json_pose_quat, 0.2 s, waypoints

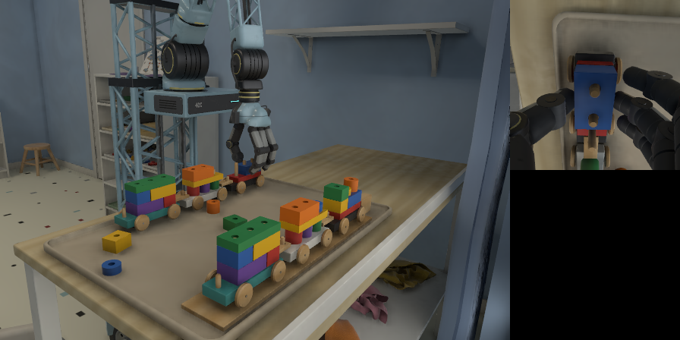R 458 -157 81, 1 0 -100, 100 -6 1, 37, tips 0 -32 177, 30 38 178, 0 28 180, -30 38 178. Base. Camera 1096 -1063 357, -54 80 -26, 82 57 2
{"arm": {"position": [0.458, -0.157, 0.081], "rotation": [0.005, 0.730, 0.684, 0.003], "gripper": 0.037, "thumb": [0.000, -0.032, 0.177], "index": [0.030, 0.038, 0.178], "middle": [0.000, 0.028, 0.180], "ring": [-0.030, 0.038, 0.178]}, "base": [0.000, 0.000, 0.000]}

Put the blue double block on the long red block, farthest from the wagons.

{"arm": {"thumb": [0.000, -0.033, 0.177], "ring": [-0.030, 0.039, 0.178]}}
